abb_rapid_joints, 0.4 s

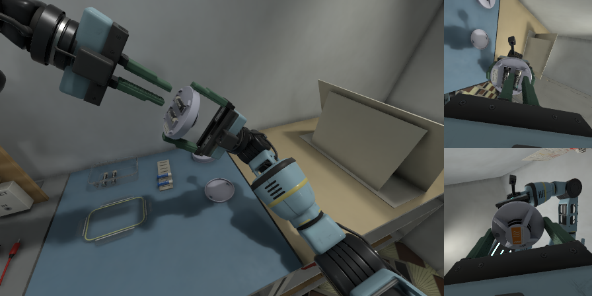R joints 79 1 -35 74 -29 65 13, 513 74 320, -32 72 61, -26 55 -79, 99. L joints 117 45 -51 108 -79 74 -91, 517 109 360, 33 -72 -60, 22 -56 80, 18. Torso joints 377. Base. Camera 211 1 473, 79 0 -61, 0 -100 0
T_ROB_R: MoveAbsJ [78.8,0.9,-35.2,73.9,-28.5,65.5,13.4], vmax, fine, tool0;
T_ROB_R: g_MoveTo 98.8;
T_ROB_L: MoveAbsJ [117.3,44.7,-50.5,107.5,-79.0,73.7,-91.5], vmax, fine, tool0;
T_ROB_L: g_MoveTo 17.8;
Set_torso [377.0];
Set_base [0.0,0.0,0.0];

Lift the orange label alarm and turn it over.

T_ROB_R: g_MoveTo 88.9;
T_ROB_L: MoveAbsJ [116.3,42.5,-52.2,107.7,-81.9,72.0,-90.2], vmax, fine, tool0;
Set_base [0.0,-0.1,0.0];
